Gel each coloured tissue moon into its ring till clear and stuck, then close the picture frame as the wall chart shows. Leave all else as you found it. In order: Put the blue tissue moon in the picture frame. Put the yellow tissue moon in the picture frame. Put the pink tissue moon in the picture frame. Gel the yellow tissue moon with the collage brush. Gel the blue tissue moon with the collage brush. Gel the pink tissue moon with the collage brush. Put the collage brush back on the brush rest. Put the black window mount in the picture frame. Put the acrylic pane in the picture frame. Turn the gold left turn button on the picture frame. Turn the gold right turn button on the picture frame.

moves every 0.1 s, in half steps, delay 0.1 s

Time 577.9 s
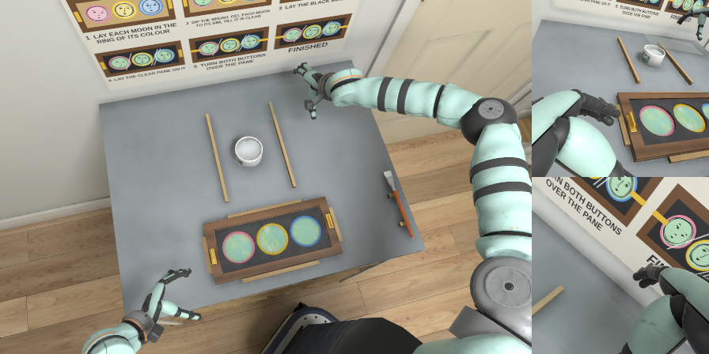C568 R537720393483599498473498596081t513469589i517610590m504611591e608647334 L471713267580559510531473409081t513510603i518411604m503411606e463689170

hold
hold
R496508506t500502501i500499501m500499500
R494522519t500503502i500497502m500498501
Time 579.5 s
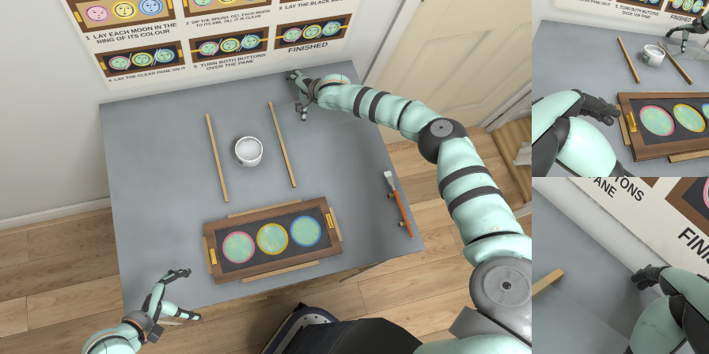C568 R534738402482598497474498596081t513471591i518607592m504608593e594663332 L471713266580559510531473409081t513510603i518411604m503411606e463689170

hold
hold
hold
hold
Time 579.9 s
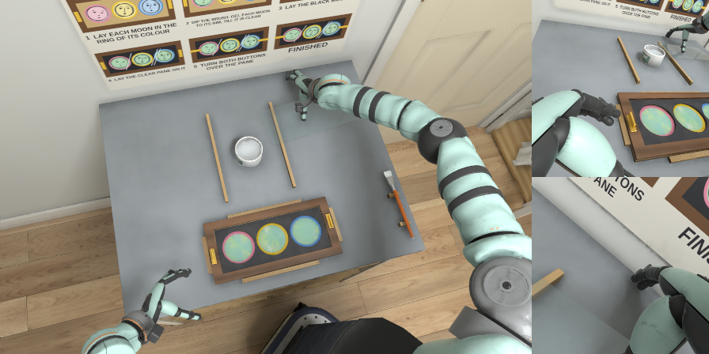C568 R534738402482598497474498596081t513471591i518607592m504608593e594663332 L471713266581559510531473409081t513510603i518411604m503411606e463689170

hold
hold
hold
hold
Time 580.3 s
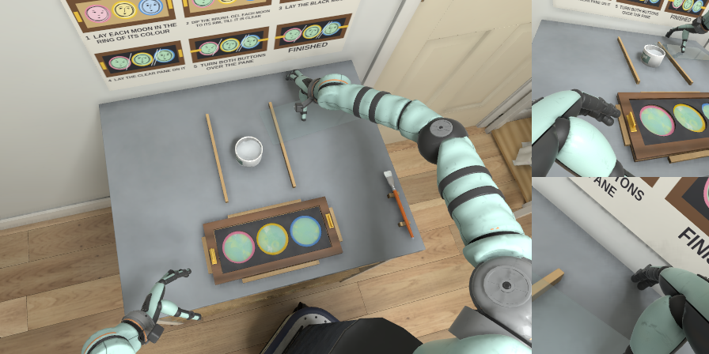C568 R534738402482598497474498596081t513471591i518607592m504608593e594663332 L471713266581559510531473409081t513510603i518411604m503411606e463689170

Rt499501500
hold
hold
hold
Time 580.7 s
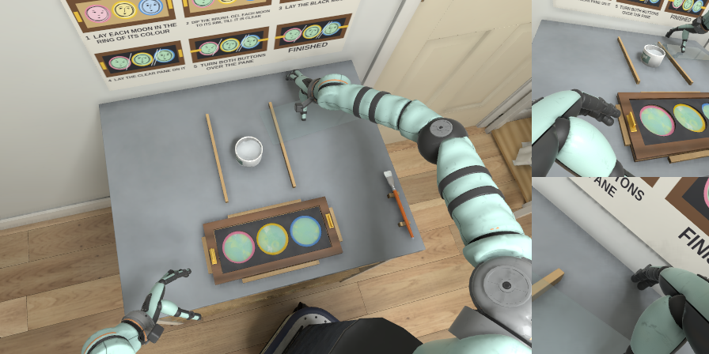C568 R534738402482598497474498596081t513471591i518607592m504608593e593663332 L471713266581559510531473409081t513510603i518411604m503411606e463689170

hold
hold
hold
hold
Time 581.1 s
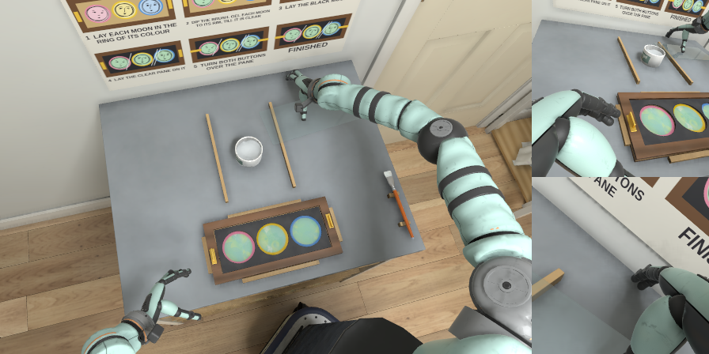C568 R534738402482598497474498596081t513471591i518607592m504608593e593663332 L471713266581559510531473409081t513510603i518411604m503411606e463689170

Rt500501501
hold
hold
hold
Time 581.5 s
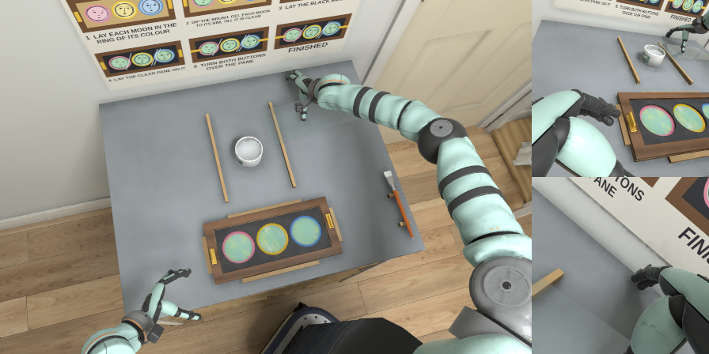C568 R534738402482598497474498596081t513471591i518607592m504608593e594663332 L471713266581559510531473409081t513510603i518411604m503411606e463689170

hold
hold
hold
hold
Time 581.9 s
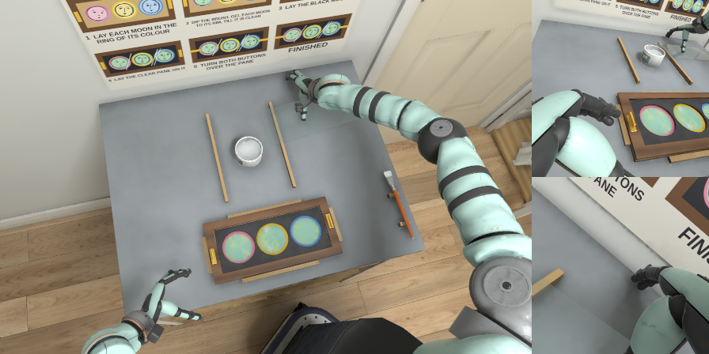C568 R534738402482598497474498596081t513471591i518607592m504608593e593663332 L471713266581559510531473409081t513510603i518411604m503411606e463689170

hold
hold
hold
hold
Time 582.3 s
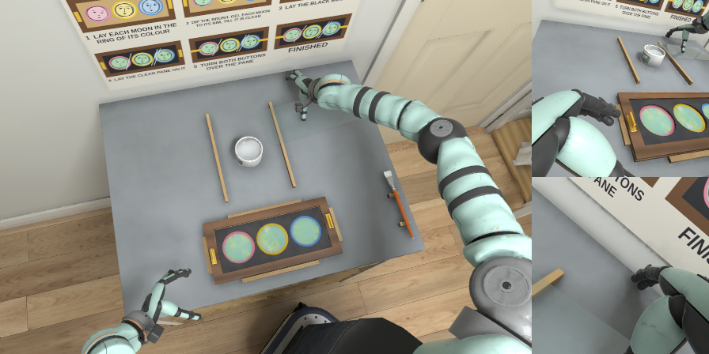C568 R534738402482598497474498596081t513471591i518607592m504608593e593663332 L471713266581559510531473409081t513510603i518411604m503411606e463689170

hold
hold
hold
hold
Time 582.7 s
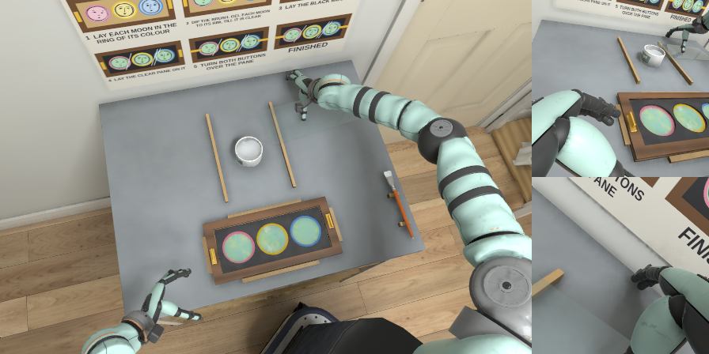C568 R534738402482598497474498596081t513471591i518607592m504608593e594663332 L471713266581559510531473409081t513510603i518411604m503411606e463689170

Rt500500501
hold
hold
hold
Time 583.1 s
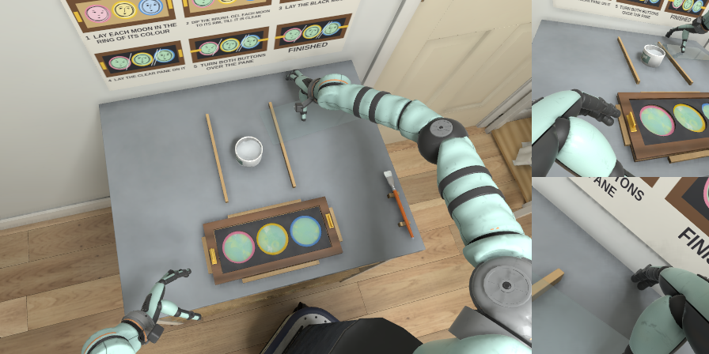C568 R534738402482598497474498596081t513471592i518607592m504608593e594663332 L471713266580559510531473409081t513510603i518411604m503411606e463689170

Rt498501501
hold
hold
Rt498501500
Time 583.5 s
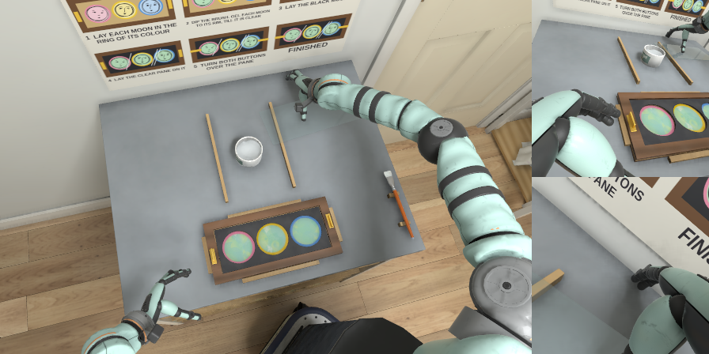C568 R534738402482598497474498596081t512471592i518607592m504608593e594663332 L471713266581559510531473409081t513510603i518411604m503411606e463689170

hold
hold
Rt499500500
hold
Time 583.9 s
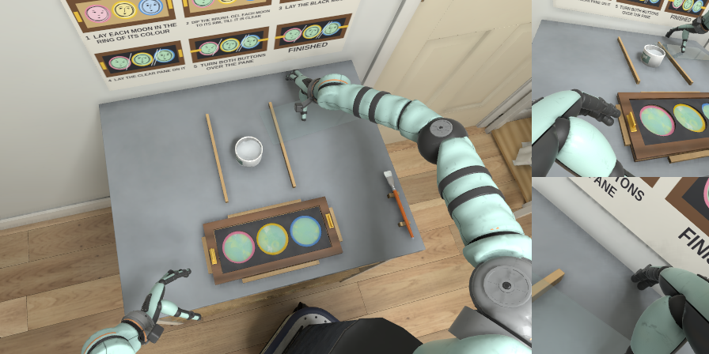C568 R534738402482598497474498596081t512471591i518607592m504608593e593663332 L471713266581559510531473409081t513510603i518411604m503411606e463689170

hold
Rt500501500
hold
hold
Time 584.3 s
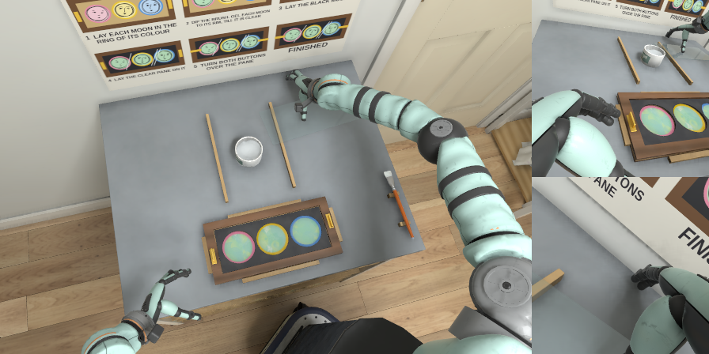C568 R534738402482598497474498596081t513471591i518607592m504608593e593663332 L471713266581559510531473409081t513510603i518411604m503411606e463689170

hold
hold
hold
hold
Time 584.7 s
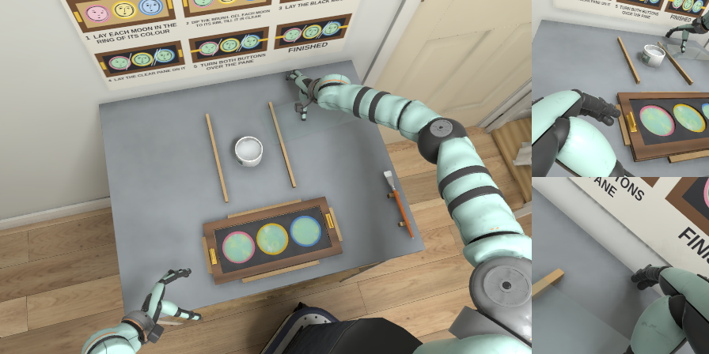C568 R534738402482598497474498596081t513471591i518607592m504608593e593663332 L471713266581559510531473409081t513510603i518411604m503411606e463689170

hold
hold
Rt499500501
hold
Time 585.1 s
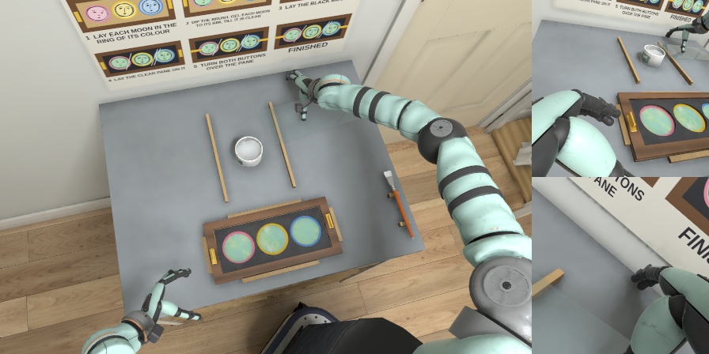C568 R534738402482598497474498596081t513471591i518607592m504608593e593663332 L471713266581559510531473409081t513510603i518411604m503411606e463689170

hold
hold
R501480497t499500500
R504462494502498499500
